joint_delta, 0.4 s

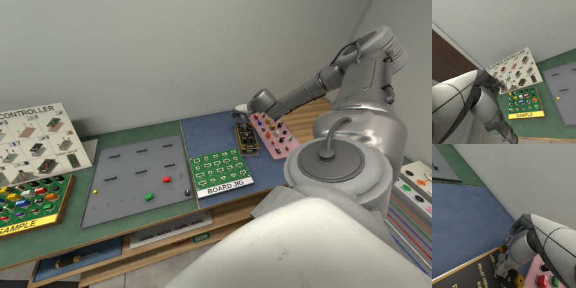R joints 64 93 -115 97 -1 -6 107, 550 -566 58, 0 -1 -100, 100 1 0, 14, tips 16 29 122, 18 72 124, 7 47 80, -11 43 71. L joints 51 73 -16 127 73 -99 54, 579 344 418, 0 0 -100, -100 0 0, 104, tips 9 10 133, 25 -112 135, 6 -113 135, -11 -113 131. Torso joints 827. Base. Head -39 48. Camera 115 -50 644, 51 -42 -75, -63 -77 0

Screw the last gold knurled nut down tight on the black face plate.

R378429675234389999184501t501500500i500500500m500501500r500500500 L500500499499499500499500 B500500500 E501500
